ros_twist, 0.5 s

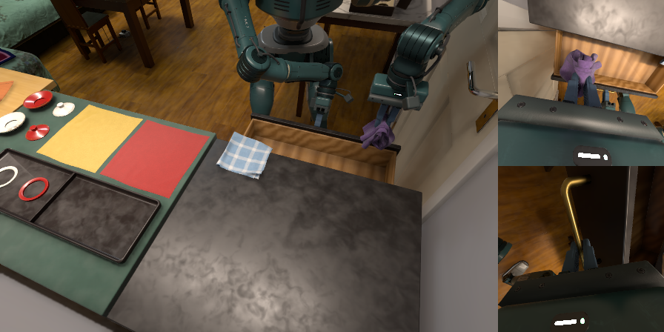R 334 71 674, 56 -20 -81, 76 -27 59, 10. L 546 179 913, 0 0 -100, -35 -94 0, 11. Base. Camera 1061 -118 1414, -60 -6 -79, -3 100 -5

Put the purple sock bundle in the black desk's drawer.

right_twist: {linear: {x: -0.031, y: 0.011, z: 0.000}, angular: {x: 0.00, y: 0.00, z: 0.00}}
right_gripper: {position: 0.000}
left_twist: {linear: {x: 0.000, y: 0.000, z: 0.000}, angular: {x: 0.00, y: 0.00, z: 0.00}}
left_gripper: {position: 0.006}
cmd_vel: {linear: {x: 0.000, y: 0.000}, angular: {z: 0.000}}
